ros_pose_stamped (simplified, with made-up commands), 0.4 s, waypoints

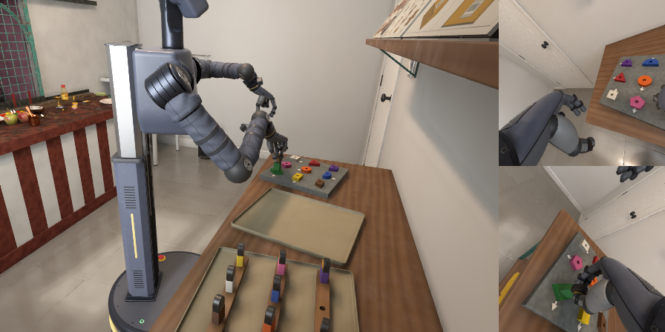R 465 140 91, 25 -16 -95, 56 83 1, 11, tips 16 33 124, 24 59 125, 6 59 125, -10 43 56, -22 42 51. L 418 330 242, 0 0 -100, -92 -38 0, 51, tips 15 -13 124, 24 -79 125, 6 -80 125, -10 -40 66, -21 -39 60. Base. Camera 237 -1157 597, 7 92 -39, 100 -6 5
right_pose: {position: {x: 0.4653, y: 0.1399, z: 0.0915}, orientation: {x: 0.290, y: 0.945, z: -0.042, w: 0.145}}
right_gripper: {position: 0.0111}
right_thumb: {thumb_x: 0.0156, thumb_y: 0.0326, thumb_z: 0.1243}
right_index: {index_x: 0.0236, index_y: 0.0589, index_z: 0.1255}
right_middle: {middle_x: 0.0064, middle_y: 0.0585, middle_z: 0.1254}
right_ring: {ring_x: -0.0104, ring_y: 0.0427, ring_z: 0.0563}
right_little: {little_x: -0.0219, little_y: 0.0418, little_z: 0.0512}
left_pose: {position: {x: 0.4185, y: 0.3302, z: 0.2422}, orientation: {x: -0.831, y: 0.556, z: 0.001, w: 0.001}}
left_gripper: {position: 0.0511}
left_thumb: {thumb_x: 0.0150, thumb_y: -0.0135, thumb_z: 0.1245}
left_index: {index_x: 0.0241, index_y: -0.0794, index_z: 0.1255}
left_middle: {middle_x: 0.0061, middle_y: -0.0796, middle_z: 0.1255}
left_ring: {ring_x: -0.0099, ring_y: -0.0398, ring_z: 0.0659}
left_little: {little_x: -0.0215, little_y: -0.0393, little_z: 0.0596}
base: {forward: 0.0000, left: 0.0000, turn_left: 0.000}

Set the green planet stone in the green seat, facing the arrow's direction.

right_pose: {position: {x: 0.4654, y: 0.1401, z: 0.0978}, orientation: {x: 0.290, y: 0.945, z: -0.042, w: 0.145}}
right_gripper: {position: 0.0193}
right_thumb: {thumb_x: 0.0157, thumb_y: 0.0277, thumb_z: 0.1246}
right_index: {index_x: 0.0237, index_y: 0.0637, index_z: 0.1257}
right_middle: {middle_x: 0.0064, middle_y: 0.0632, middle_z: 0.1257}
right_ring: {ring_x: -0.0107, ring_y: 0.0422, ring_z: 0.0557}
right_little: {little_x: -0.0212, little_y: 0.0410, little_z: 0.0511}
left_pose: {position: {x: 0.4186, y: 0.3300, z: 0.2423}, orientation: {x: -0.831, y: 0.556, z: 0.001, w: 0.001}}
left_gripper: {position: 0.0516}
left_thumb: {thumb_x: 0.0150, thumb_y: -0.0136, thumb_z: 0.1245}
left_index: {index_x: 0.0241, index_y: -0.0796, index_z: 0.1255}
left_ring: {ring_x: -0.0099, ring_y: -0.0399, ring_z: 0.0654}
left_little: {little_x: -0.0213, little_y: -0.0393, little_z: 0.0596}
